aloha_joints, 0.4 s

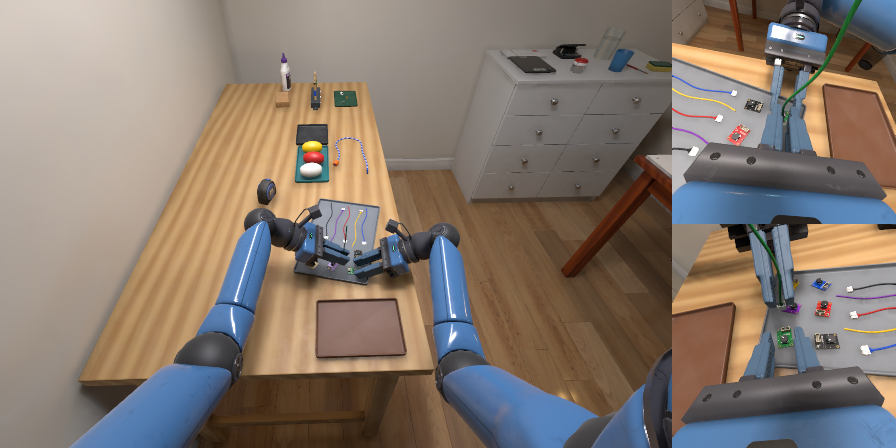R joints 16 25 73 60 -99 94, 598 -168 22, 15 84 -51, 98 -17 0, 30. L joints -15 41 53 58 -88 97, 610 -126 62, -15 -83 -53, -98 18 0, 11. Torso joints 580. Camera 110 -15 707, 69 -13 -72, -18 -98 0
[-0.270, 0.714, 0.934, 1.004, -1.537, 1.688, 0.12, 0.284, 0.429, 1.283, 1.045, -1.733, 1.633, 0.32, 0.580]

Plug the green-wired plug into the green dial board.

[-0.271, 0.715, 0.930, 1.004, -1.534, 1.688, 0.07, 0.284, 0.427, 1.285, 1.045, -1.731, 1.635, 0.00, 0.580]
